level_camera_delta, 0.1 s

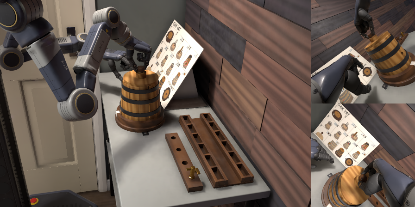R -47 489 1118, 5 100 4, 88 -6 47, 8, tips 15 33 123, 15 67 124, 6 45 63, -10 43 56, -22 42 51. L -104 586 1258, 53 82 -22, -76 58 31, 37, tips 15 -11 125, 15 -83 125, 6 -43 74, -10 -40 66, -22 -39 60. Base. Camera 703, 1 50 87, 100 -3 0

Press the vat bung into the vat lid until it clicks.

R500500500500500500492t507541478i509457477m500500500r500500500l500500500 L500500500500500500501t500500500i500499500m500500500r500500500l501500500 B500500500
